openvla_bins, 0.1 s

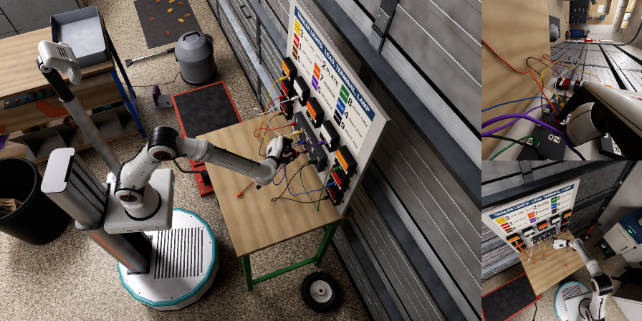R 244 -33 1612, 81 3 58, -34 -78 52, 0, tips 22 54 176, 24 82 179, 9 64 88, -14 61 79, -31 59 72. Base. Camera 1564, -5 -53 -85

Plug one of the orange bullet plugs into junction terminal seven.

137 128 133 128 128 128 0 126 128 128 128 127 128 128 128 128 128 128 128 128 128 128 128 128 128
